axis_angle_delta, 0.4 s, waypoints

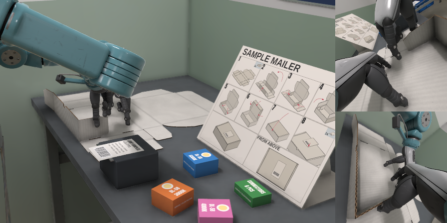R 456 -14 54, 2 1 -100, 79 61 2, 52, tips 14 0 125, 15 91 126, 6 43 74. L 535 37 15, -13 -5 -99, -20 98 -2, 67, tips 15 12 122, 15 -96 126, 6 -43 75. Base. Camera -133 -1095 533, 57 74 -36, 79 -61 0

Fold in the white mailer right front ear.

right position: -1.4 5.2 -1.8; rotation: -0.05 0.10 -0.99 11.3; gripper: 4.7; thumb: 0.3 0.5 0.0; index: 0.0 0.0 0.0; middle: 0.0 0.0 0.0
left position: -0.2 0.3 -2.1; rotation: 0.52 0.85 0.05 1.6; gripper: 5.1; thumb: -0.6 -0.6 0.1; index: -0.2 -0.1 0.0; middle: 0.0 0.0 0.0
base: 0.1 0.0 0.0
